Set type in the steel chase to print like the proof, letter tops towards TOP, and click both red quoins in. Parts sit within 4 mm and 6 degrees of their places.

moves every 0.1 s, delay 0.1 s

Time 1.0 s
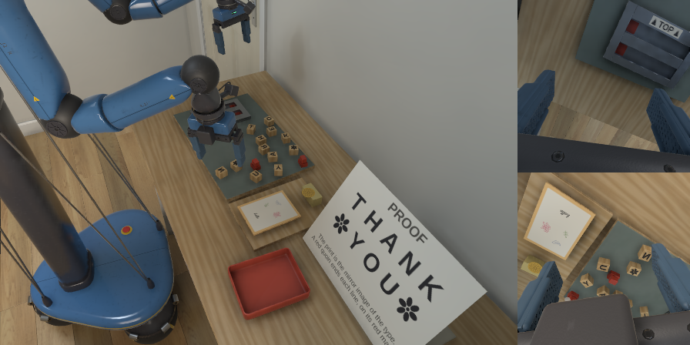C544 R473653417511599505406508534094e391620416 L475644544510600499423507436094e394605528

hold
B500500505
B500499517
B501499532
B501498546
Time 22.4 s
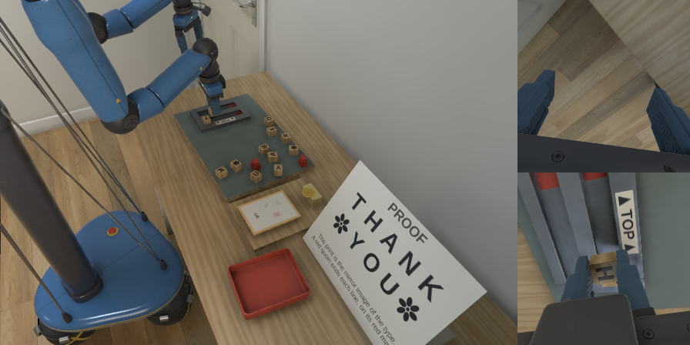C544 R457687517502599515544512411027e407642447 L432666589509600503456507410094e364628542

R498513499501500497500
R498512499501500498500
R499508499
R500505499
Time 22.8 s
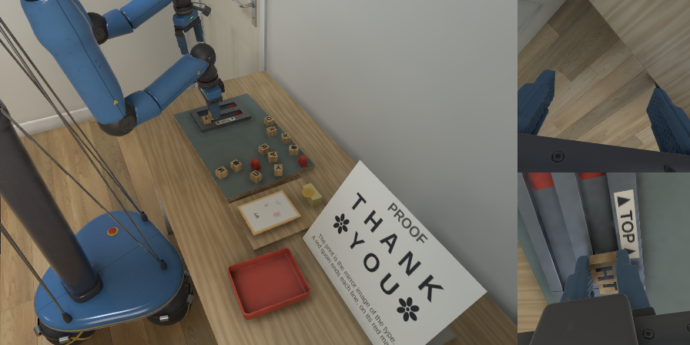C544 R457691516505599516544512411027e405642445 L432666589509600503456507410094e364628542

R501502499
R500502499496500498500
R498503499492500496500
R498504500492500496500
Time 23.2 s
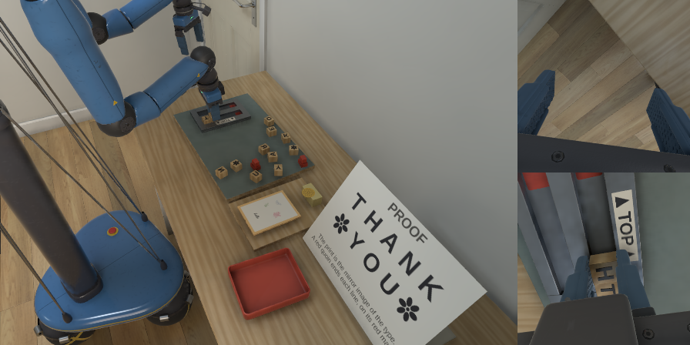C544 R457693516506599514544510411027e405642445 L432666590509600503456507410094e364627542

R498504500495500497500
R498502499
R498501499
hold
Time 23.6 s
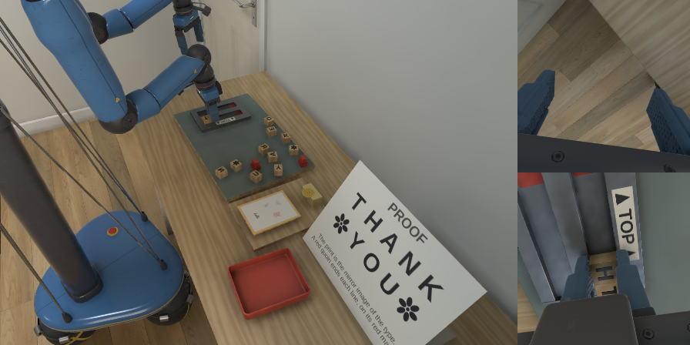C544 R456695516511599506544500410027e405642447 L432666590509600503456507410094e364628542

hold
hold
R498500499499500501510
hold
hold
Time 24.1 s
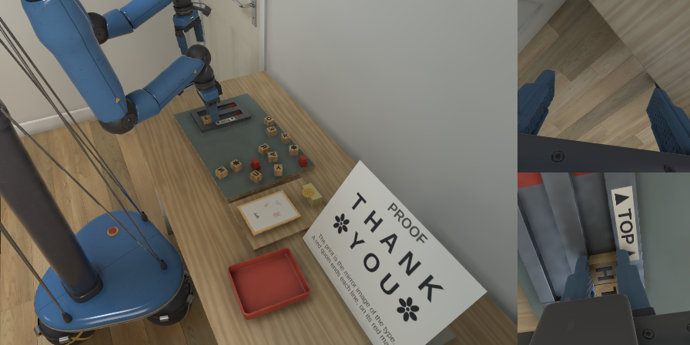C544 R456695516511599505544500410027e405642447 L432666590509600503456507410094e364628542

R498500499500500500500
hold
hold
R501493500
